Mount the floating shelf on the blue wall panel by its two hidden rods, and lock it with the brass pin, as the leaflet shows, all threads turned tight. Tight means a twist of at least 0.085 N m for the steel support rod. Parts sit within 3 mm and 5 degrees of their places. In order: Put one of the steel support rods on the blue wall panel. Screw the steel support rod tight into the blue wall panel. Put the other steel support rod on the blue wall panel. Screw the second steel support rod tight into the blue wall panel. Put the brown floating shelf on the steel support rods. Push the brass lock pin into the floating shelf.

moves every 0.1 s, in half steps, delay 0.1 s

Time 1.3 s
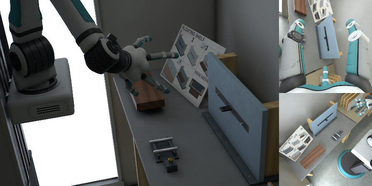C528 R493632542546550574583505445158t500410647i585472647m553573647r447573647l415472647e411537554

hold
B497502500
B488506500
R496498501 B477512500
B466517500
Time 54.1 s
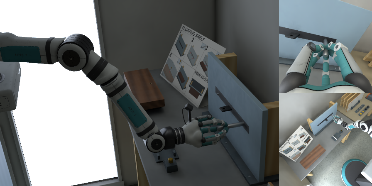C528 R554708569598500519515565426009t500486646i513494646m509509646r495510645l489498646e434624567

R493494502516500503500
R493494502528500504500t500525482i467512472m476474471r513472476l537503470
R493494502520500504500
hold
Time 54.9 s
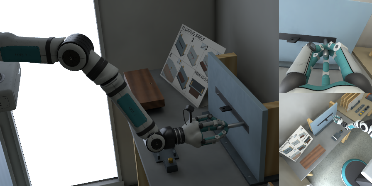C528 R554708569598500520513575435009t500486646i513493646m509508646r496510645l489499646e434624567

R493494502504500501500
R493494502516500503500
R493494502526500504500i468516472l537498471
R494494500520500504500
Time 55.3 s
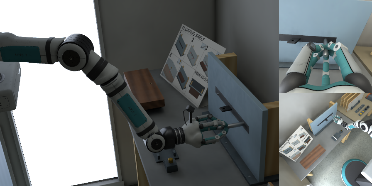C528 R554708569598500520512580441009t500486646i512493646m509508646r496510645l489499646e434624567

Rt501525482i469518472m473476471r509470477l537496471
hold
Rt501525482i469519472m472477471r508470477l538495471
Rt501520487i474512480m480479479r509477482l531500477
Rt500507496i491506494m491493494r502491495l511499494
Rt500499500i500501500m500501500r499500500l500499500
Ri501500500r499500500l500499500
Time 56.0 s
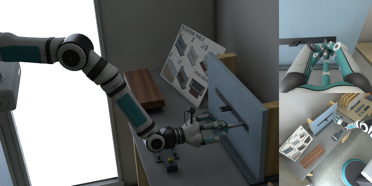C528 R554708569598501520510584446011t500485646i513492647m510509646r496511646l488500647e434624567

Rt500499500r499500500l500499500
R496496501501500498500i501500499m500500499l500499499
Rt500497499i502499499m501501499r499501499l498498499
Rt500495500i505500500m503506499r495504499l494496499
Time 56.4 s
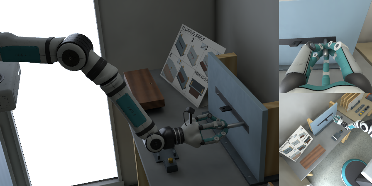C528 R553708569598500520511584446015t500483646i515492646m512511647r495513646l486499647e434624567

Ri505501500m502507499r493505499l492494499
Rm501506500r493504500l495496500
R496498501496500499500i502501500r496502501
R484498497482500497500r499500501
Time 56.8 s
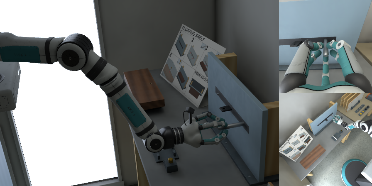C528 R553707569598500520511583445027t500479646i519493646m513517646r488517645l480494646e434624567

R468498494463500493500r500500501
R449498490436500489500
R435498493417498485500
R443502508407496488500
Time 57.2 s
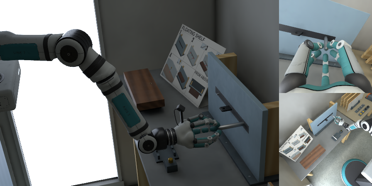C528 R543708568598501520516551415027t500479646i519493646m513517646r488517646l479494646e433618565

R461506526406496494500
R472508535404494498500
R474510538406490498500
R472510537408488499500i501501500
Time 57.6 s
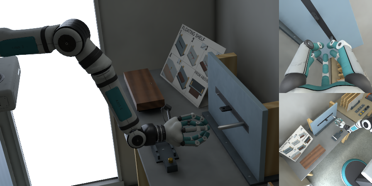C528 R536710574597512520521483404027t500479646i519493646m513517646r488517646l479494646e433610568

R472510537408484501500
R474510536408482501500
R474510538408478499500
R474510538410474499500
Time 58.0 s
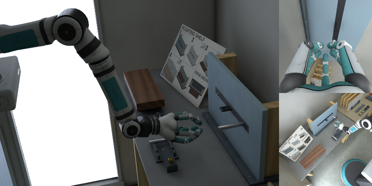C528 R530713582595526519532426440027t500479646i520494646m513517646r488517646l479494646e432603574

R474510536410472499500
R474510536410470499500
R474510538412468500500
R474510536414464501500
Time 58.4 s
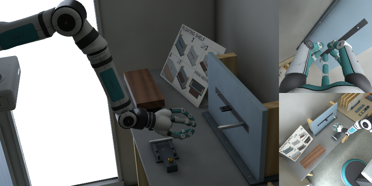C528 R525717591591538518538408507027t500479646i520494646m513517646r488517646l479494646e431597580

R472510535416462501500
R472510535416458501500
R474510538418456502500
R474510536420454502500
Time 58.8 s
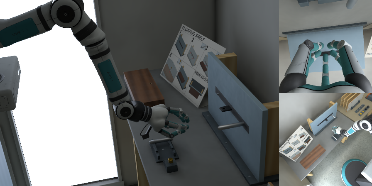C528 R519720599585550517526433569027t500479646i520494646m513517646r488517646l479494646e430593586

R474510536420450502500
R474508536422446503500
R474510536424446504500
R475510534430446503500
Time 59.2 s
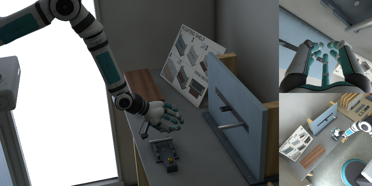C528 R514723607577562515493485599027t500479646i520494646m513517646r488517646l479494646e428589592

R478510531438448504500
R483508522453458502500
R487504515468472501500
R492500506483486501500
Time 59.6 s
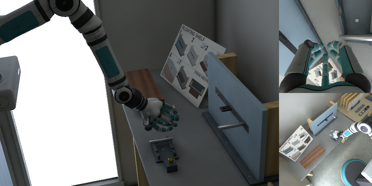C528 R510725612571569514462520590027t500479646i520494646m513517646r488517646l479494646e426588596

hold
hold
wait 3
R499498496
hold
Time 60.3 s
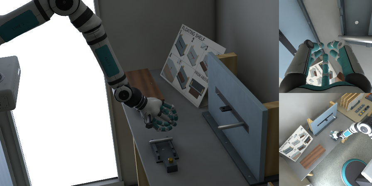C528 R510725612571570514461522589027t500479646i520494646m513517646r488517646l479494646e426587597

R499498497
hold
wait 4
R503508497499498502500t500503500i497500500m499499500r502497500l503500500
R508518496498498506500t500505500i496501500m498497500r503496500l504501500
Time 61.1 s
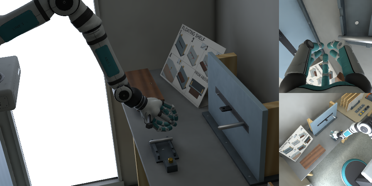C528 R510726612570570514460522589026t500480646i520494646m513517646r488517647l480494646e427588596

R512524495500500508500r503496500l504501500
R513526493500500508500t500505500i496501500m498497501r503496500l504501500
R513528493498500508500t500505500i496501500m498497500r503496500l504501500
R510528495498500508500t500505500i496501500m497497500r503496500l504501500
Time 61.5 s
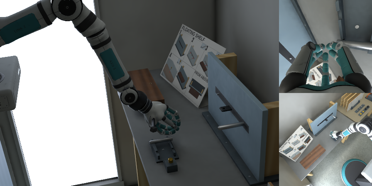C528 R513732612566574513459521589015t500486647i515495646m511514647r491512647l485495647e429593596

R506526495498500506500t500504500i496502500m497496500r503496500l505502500
R499524496499500504500i495502500m497496500l505502500
R489514496m497496500
R476506495t500503499i496501498m498497498r503496498l504501498
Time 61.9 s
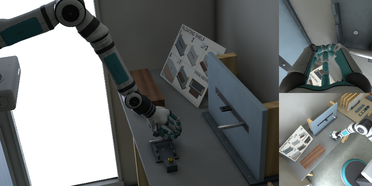C528 R513737611563577512458520588008t500489647i512497647m508511647r493509647l488496648e430597596

R475500494t500501499i498500499m498497499r501499499l503501499
R475500492
R485500495t500501500
Rt500501500l502501499
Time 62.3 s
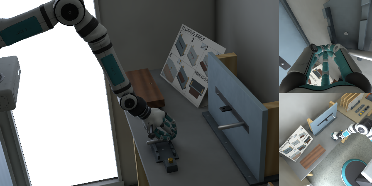C528 R509737610563576512458520588007t500489647i511496647m507510647r493509647l488496648e430596596

hold
hold
R489484496t500497500i502500500m501502500r499502500l499500499
R475470494501500498500t500494500i505499500m503504500r497505500l495498499
R451470489504500487500t500491499i508498499m505507499r495507499l492497499
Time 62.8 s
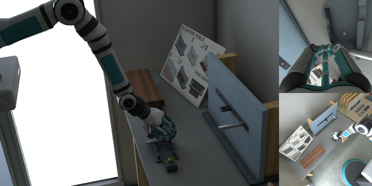C528 R507736610563576512458520588009t500488647i512496647m508510647r493510647l487496647e429592596

R429482484505500476500t500490500i510497500m506509500r494509500l490497500
R416490480507500471500t500493500m505507500
R414496480508500469500t500496500
R418506481506500468500
